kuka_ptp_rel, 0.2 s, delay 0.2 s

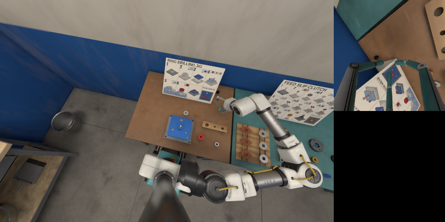R joints 98 70 -85 115 -102 72 100, 569 -247 131, 49 11 -87, -55 81 -20, 39, tips 0 -26 200, 22 13 199, -22 13 200. Torso joints 315. Base. Camera 84 7 954, 34 11 -93, 30 -95 -1

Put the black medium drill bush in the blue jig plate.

PTP_REL {A1 -2.37, A2 -3.53, A3 0.02, A4 -9.22, A5 3.23, A6 -4.20, A7 1.08}
GRIP(38.6)
